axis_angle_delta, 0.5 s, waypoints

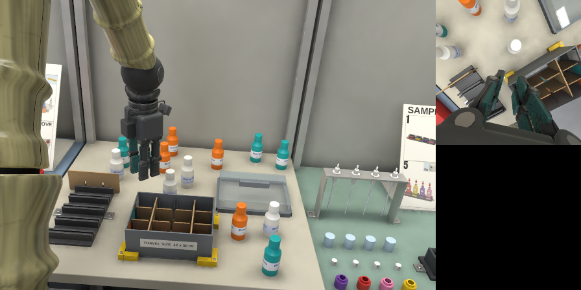R 621 -473 131, 0 0 -100, -95 -32 0, 26. Camera -192 -316 639, 81 -34 -47, -35 -93 7

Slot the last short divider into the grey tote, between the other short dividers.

position: 7.1 6.0 0.0; rotation: 0.00 -0.01 -1.00 33.1
